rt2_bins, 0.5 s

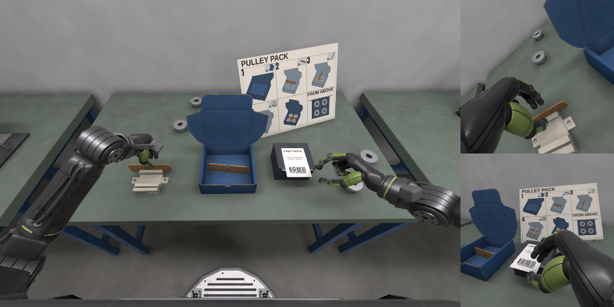R 390 -262 120, 19 73 -66, 95 3 30, 23, tips 15 28 124, 24 66 125, 6 67 125, -10 40 66, -22 39 60. L 458 251 88, 0 0 -100, -100 -2 0, 24, tips 15 -27 124, 24 -66 126, 6 -67 126, -10 -41 66, -21 -39 59. Base. Head 0 52. Camera 97 -1 580, 62 0 -78, 0 -100 0

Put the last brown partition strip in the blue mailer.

0 122 109 127 139 119 127 193 128 128 128 128 128 128 128 128 128 128 128 128 128 128 128 128 128 126 128 128 128 192 128 128 128 128 128 128 128 128 128 128 128 128 128 128 128 128 128 128 128 128
